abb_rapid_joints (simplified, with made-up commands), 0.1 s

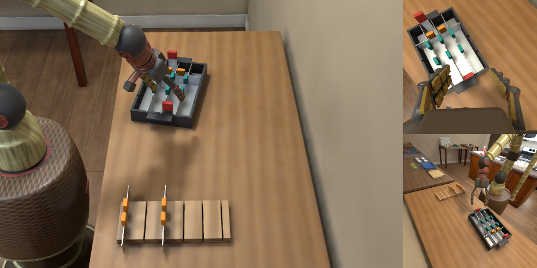R joints -1 -22 37 113 35 37 -72, 481 101 146, 30 35 -89, 74 -67 -1, 87. Torso joints 135. Camera 499 -1036 1121, 5 70 -72, 100 -8 -1
MoveAbsJ [-0.6,-21.6,36.8,113.5,34.6,37.4,-72.3], v10, fine, tool0;
g_MoveTo 86.8;
Set_torso [135.4];

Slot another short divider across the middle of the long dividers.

MoveAbsJ [5.9,-23.8,36.5,116.0,33.4,36.7,-70.1], v400, fine, tool0;
